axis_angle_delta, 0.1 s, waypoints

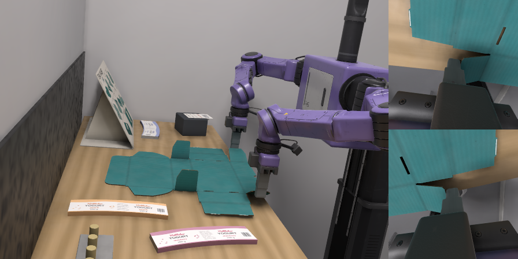R 331 -181 43, 0 0 -100, -3 -100 0, 0. L 344 242 44, 0 0 -100, -3 -100 0, 0. Base. Camera 718 1364 507, -14 -96 -25, -99 12 11

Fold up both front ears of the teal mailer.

right position: -0.1 -1.3 -2.5; rotation: 0.73 -0.66 -0.14 0.4; gripper: 0.0
left position: 0.0 1.3 -2.5; rotation: -0.73 -0.25 0.64 0.5; gripper: 0.0
base: 0.1 0.0 0.0
